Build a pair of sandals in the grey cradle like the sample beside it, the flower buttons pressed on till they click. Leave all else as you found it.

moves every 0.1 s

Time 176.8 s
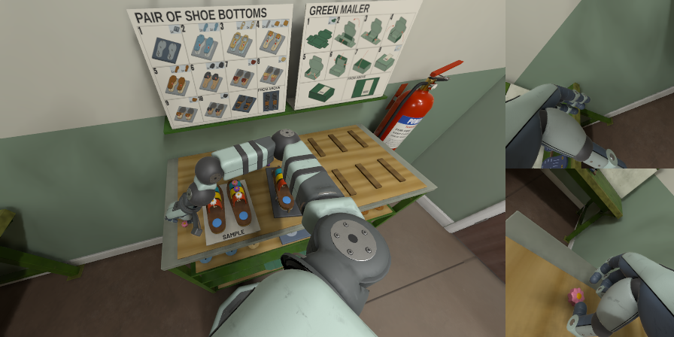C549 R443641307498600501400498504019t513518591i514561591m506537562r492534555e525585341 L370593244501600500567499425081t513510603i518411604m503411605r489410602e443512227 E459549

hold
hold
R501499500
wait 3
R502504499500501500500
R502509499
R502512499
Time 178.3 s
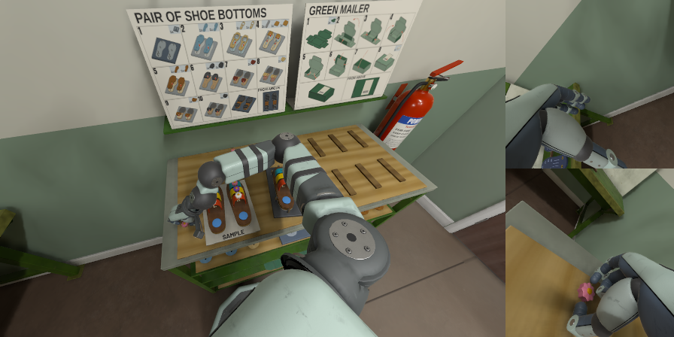C549 R443646307498600501400498505019t513518590i514561591m506537562r492534555e526588341 L370593244501600500567499425081t513510603i518411604m503411605r489410602e443512227 E459549

hold
Ri501496500
Ri500496500
Ri500496501
Rt500502500i500496501
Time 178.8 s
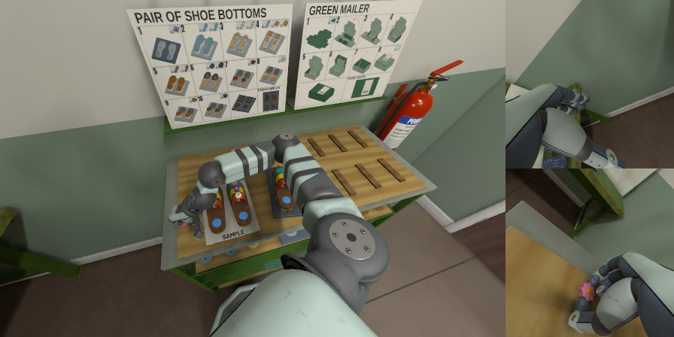C549 R443646307498600501400498505011t514522590i514555591m506537562r492534555e526588341 L370593244501600500567499425081t513510603i518411604m503411605r489410602e443512227 E459549

Rt501503500i501496500
Rt501503500i501495500
Rt500499500i500499500
Rt500502499i500497499m500500498r500500499
Rt500503498i500497498m500500497r500500497
Rt500504499i501496499
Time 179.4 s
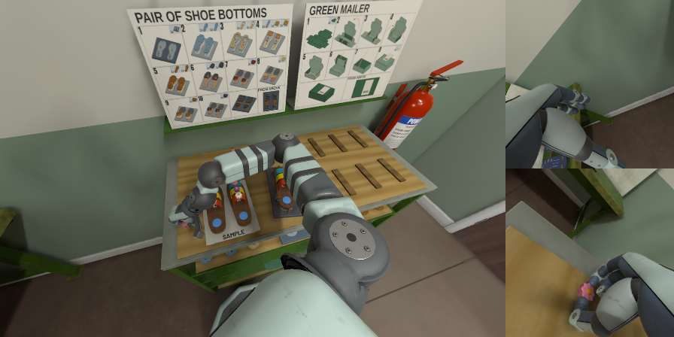C549 R443646307498600501400498505009t514523590i515553591m506537561r492534554e526588341 L370593244501600500567499425081t513510603i518411604m503411605r489410602e443512227 E459549

Rm500500497
Rm500500497r500500498
Rt500503499i500496499r500500498
Rt500504499m500500497r500500498
R501499499
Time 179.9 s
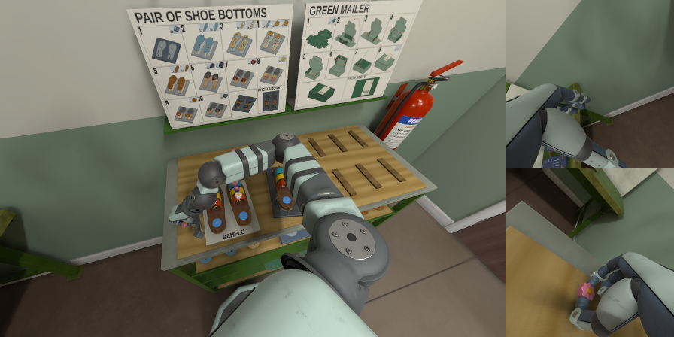C549 R443646307498600501400498505008t514524590i515553591m506537557r492534551e526588341 L370593244501600500567499425081t513510603i518411604m503411605r489410602e443512227 E459549

R501494499m500500498r500500498
R501486499
R500472499500500500500e496485501
R501461500e496478500
R509451505500501500500m500501499r500501499e506471501
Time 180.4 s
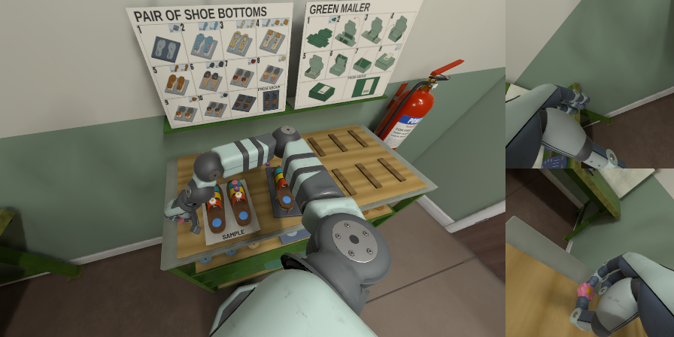C549 R443636307499600501400499505008t514524590i515553592m506537555r492534549e525581341 L370592244501600500567499425081t513510603i518411604m503411605r489410602e443512226 E459549

R519449511500502500500e520463502
R535464523500502500500e542472502
R546483534500502500500
R550495541500502500500
R549499544500502500500
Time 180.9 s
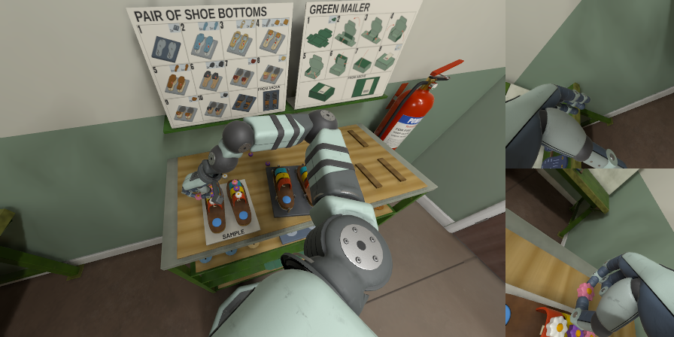C549 R461620321498600501400498509009t514524590i515553592m506538554r492535548e548571341 L370592244501600500566499425081t513510603i518411604m503411605r489410602e443512226 E459549

R550500542501502500500
R552500537501502500500
R556499531501502500500
R558499527500503500500
R561500522
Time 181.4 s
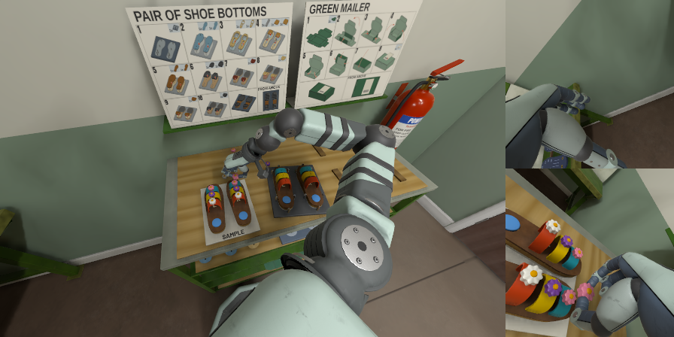C549 R489620341498600502401498513009t514524590i515553592m506538554r492535548e580575330 L370592244501600500566499425081t513510603i518411604m503411605r489410602e443512226 E459549

R563500518500502500500
R562499518501502500500
R560500521501503499500e530505467
R554504523e519500474
R546508523500501499500
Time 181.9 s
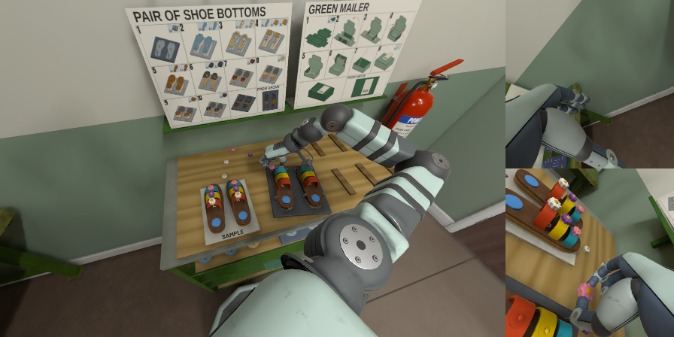C549 R520621353498600503401498517009t514524590i515553592m506538554r492535548e599578312 L370592244501600500566499425081t513510603i518411604m503411605r489410602e442512227 E459549

R529513516
R512517506
R503512501
R500504499
hold
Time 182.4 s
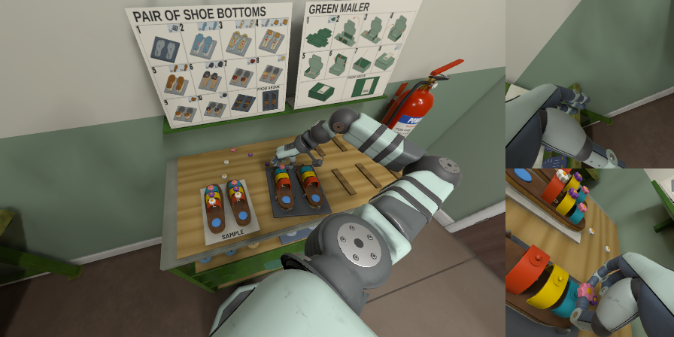C549 R529627357498600503401498517009t514524590i515553592m506538554r492535548e601578308 L370592244501600500566499425081t513510603i518411604m503411605r489410602e442512226 E459549

hold
hold
hold
R499499498
R498499498
hold
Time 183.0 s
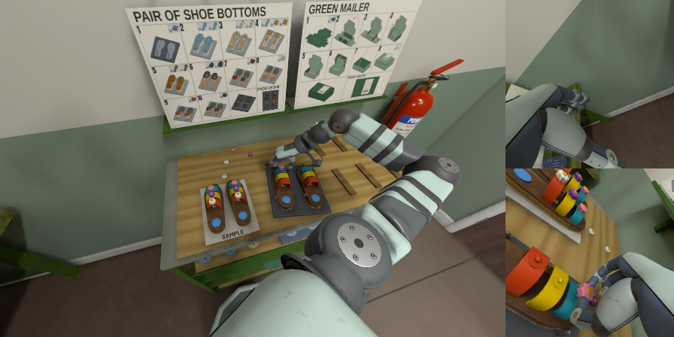C549 R528627357498600503401498517009t514524590i515553592m506538554r492535548e601578309 L370592244501600500567499425081t513510603i518411604m503411605r489410602e442512226 E459549

hold
hold
R501503498
R502506498
R502507499
R501506499t500503499
